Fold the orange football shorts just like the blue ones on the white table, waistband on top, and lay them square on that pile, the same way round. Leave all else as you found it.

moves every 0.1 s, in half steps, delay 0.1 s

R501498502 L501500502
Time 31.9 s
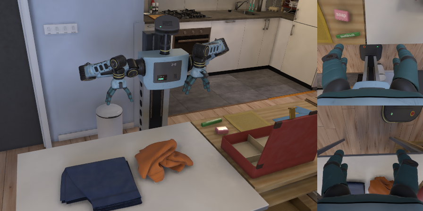C528 R450682599500600500593500536112t519434631i519566631m481566631r481434631e398661644 L556663601500600500407500464112t519566631i519434631m481434631r481566631e594621667

R501494502 L501496502
R501486502e500486500 L501486502e499488498
R501470502e500472500 L501470504e499472498
R501454502e500456500 L501454504e498456500
R501440504e500444498 L501440504e496448499
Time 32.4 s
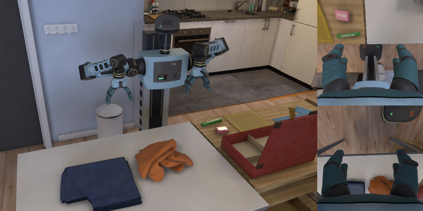C528 R450680599500600500593500537112t519434631i519566631m481566631r481434631e398659644 L556661601500600500407500464112t519566631i519434631m481434631r481566631e594619666

R501434504e500438498 L501434502e494444499
R501434502e500436498 L501434502e494444499
R501440502e500440498 L501440502e497446497
R501444502e500444500 L501444502e499446498
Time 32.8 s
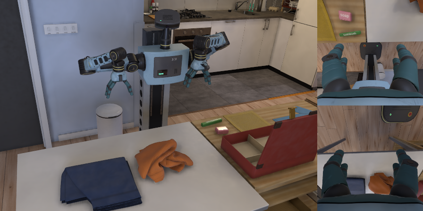C528 R450670600500600500593500536112t519434631i519566631m481566631r481434631e398650643 L556651601500600500407500464112t519566631i519434631m481434631r481566631e593610667

R501444502e500444500 L501444502e500446498
R501440502e500442500 L501442504e499444498
R501440502e500442500 L501442504e498444500
R501442502e500444500 L501444504e498446500
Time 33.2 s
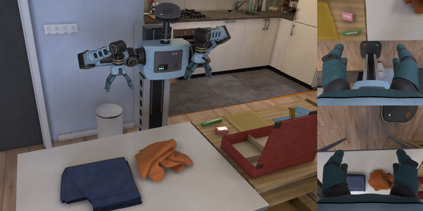C528 R450661599500600500593500537112t519434631i519566631m481566631r481434631e398641643 L556642601500600500407500464112t519566631i519434631m481434631r481566631e593601667

R501444502e500444500 L501446502e499446498
R501444502e500444500 L501444502e499446498
R501444502e500444500 L501444502e499446498
R501448504e500446502 L501448502e500446498
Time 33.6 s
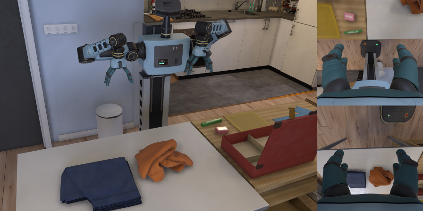C528 R450652599500600500593500537112t519434631i519566631m481566631r481434631e398632643 L556633601500600500407500464112t519566631i519434631m481434631r481566631e593592667

R501458504e499452504 L501458504e502450499
R501472504 L501472504e502464499
hold
L501494502
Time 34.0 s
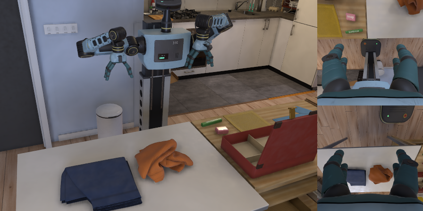C528 R450645600500600500593500537112t519434631i519566631m481566631r481434631e398624644 L556626601500600500407500464112t519566631i519434631m481434631r481566631e594584667

hold
hold
hold
hold
B504495500
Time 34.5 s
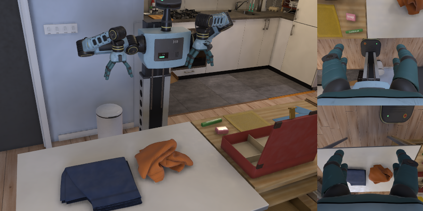C528 R450645599500600500593500536112t519434631i519566631m481566631r481434631e398623644 L556625601500600500407500464112t519566631i519434631m481434631r481566631e594583667

B510488500
R499500498 B516480500
B522473500
B528466500
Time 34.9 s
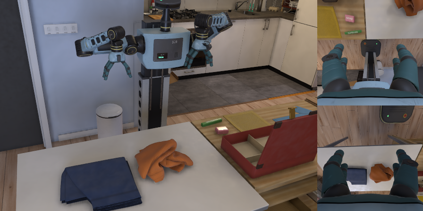C528 R448644595500600499593500536112t519434631i519566631m481566631r481434631e395623639 L553625597500600500407500464112t519566631i519434631m481434631r481566631e591583661

B533460500
B536456500
B539452500
B542449500
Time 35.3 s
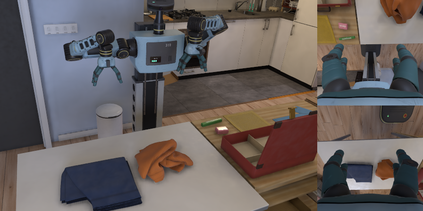C528 R437645575500600500593500537112t519434631i519566631m481566631r481434631e384623620 L542625577500600500407500464112t519566631i519434631m481434631r481566631e580583642

B543447500
B543447500
B542449500
B541451500
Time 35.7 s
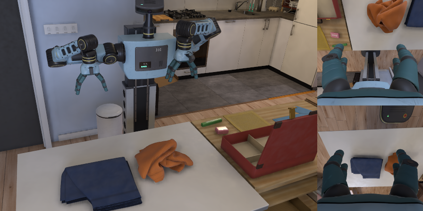C528 R422645550500600500593500536112t519434631i519566631m481566631r481434631e370623594 L527625551500600500407500464112t519566631i519434631m481434631r481566631e566583617

B538454500
R503496505 B534458500
B530463500
B525469500
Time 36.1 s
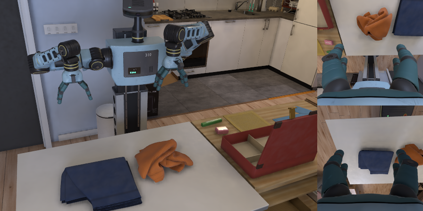C528 R409645527500600500593500537112t519434631i519566631m481566631r481434631e357623571 L515625528500600500407500464112t519566631i519434631m481434631r481566631e553583594

B519477500
B513485500
B507492500
hold
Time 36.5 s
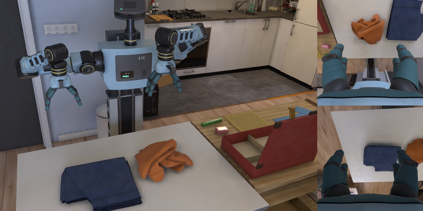C528 R402645514500600500593500537112t519434631i519566631m481566631r481434631e350623559 L507625516500600500407501464112t519566631i519434631m481434631r481566631e547583582

hold
hold
hold
hold
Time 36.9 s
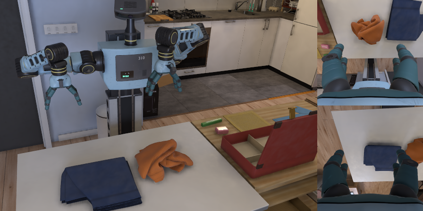C528 R402644515500600500593500537112t519434631i519566631m481566631r481434631e350623559 L508625517500600500407500464112t519566631i519434631m481434631r481566631e546583582

hold
hold
hold
B501500500
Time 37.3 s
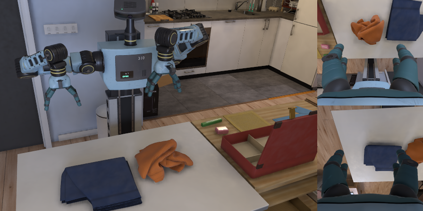C528 R402645514500600500593500536112t519434631i519566631m481566631r481434631e350623559 L507625516500600500407500464112t519566631i519434631m481434631r481566631e546583581

B509500500
B522500500
B532500500
L507506489 B534500500
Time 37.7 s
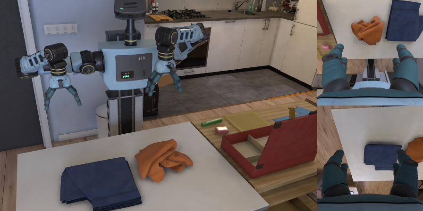C528 R403644512500600499593500536112t519434631i519566631m481566631r481434631e351623555 L508624514500600500407500464112t519566631i519434631m481434631r481566631e547583577

B527500500
B513500500
hold
hold
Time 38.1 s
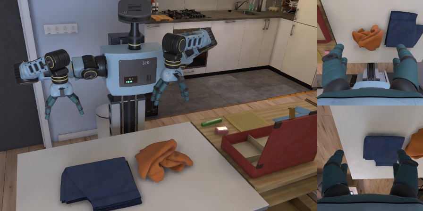C528 R408645497500600501593500536112t519434631i519566631m481566631r481434631e355623544 L514626499500600501407500464112t519566631i519434631m481434631r481566631e551583567

hold
hold
hold
hold
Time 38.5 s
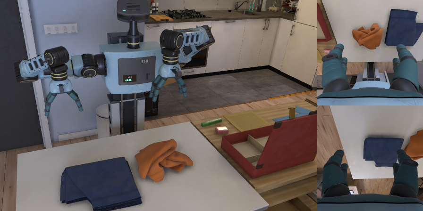C528 R407644501500600500593500536112t519434631i519566631m481566631r481434631e355623545 L512625503500600500407500464112t519566631i519434631m481434631r481566631e551583567

hold
hold
hold
hold
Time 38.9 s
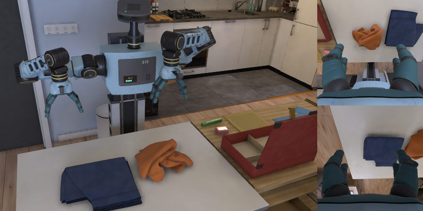C528 R407644500500600500593500536112t519434631i519566631m481566631r481434631e355623545 L513625502500600500407500464112t519566631i519434631m481434631r481566631e551583567

hold
L522508512500484500500t500498501i500503501m500503501r500496501
L539516525500468500500t500493502i500511503m500511503r500489503
L556524533500456500500t500496501i500507502m500507502r500493502
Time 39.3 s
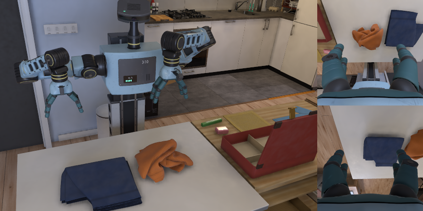C528 R407645500500600500593500536112t519434631i519566631m481566631r481434631e355623545 L513625502500600500407500462112t519566631i519434631m481434631r481566631e552583568

L563526535500452500500t500488503i500518504m500518504r500482504
L564528533500450500500t500499500i500502500m500502500r500498500
L564528533500448500500t500490502i500515502m500515502r500484502
L562528532500448500500t500503499i500497499m500497499r500503499
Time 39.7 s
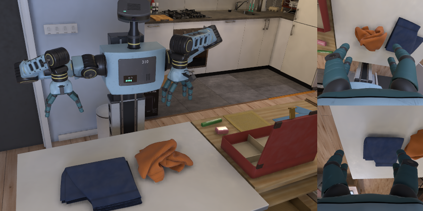C528 R408644500500600500593500537112t519434631i519566631m481566631r481434631e355623545 L523630507500600500420500440093t519557634i519447635m481447635r481552635e560583573

L563528535500448500500t500491501i500514501m500514501r500486501
L563528535500450500500t500505498i500493498m500493498r500508498e541500542
L563528535500450500500t500494500i500509500m500510500r500491500e537500542
L563528535500450500500t500504497i500490496m500490496r500510496
